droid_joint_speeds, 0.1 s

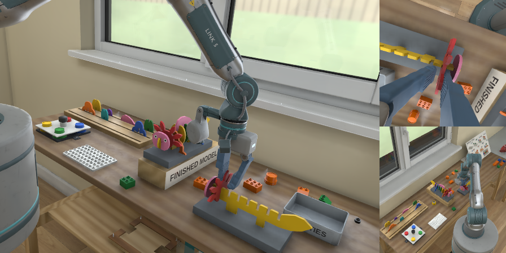R joints 40 52 90 0 37 -48, 501 -387 81, 0 0 -100, -14 99 0, 16. Torso joints 202. Base. Camera -80 -763 481, 70 62 -35, 69 -72 10

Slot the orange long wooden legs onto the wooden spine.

[-0.01, -0.17, 0.03, 0.00, 0.14, 0.01, 0.82, 0.000, 0.000, 0.000, 0.00]
